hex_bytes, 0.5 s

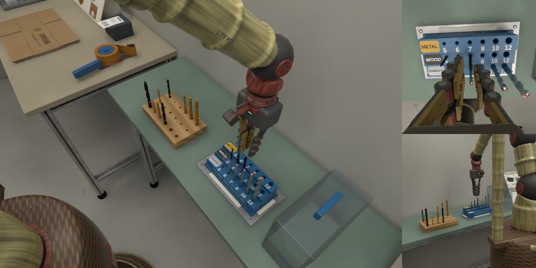R 123 547 403, 0 100 0, 60 0 -80, 14. Camera 1576, -1 77 64, 100 1 0

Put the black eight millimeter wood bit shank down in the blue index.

8263146567F9803800E4D
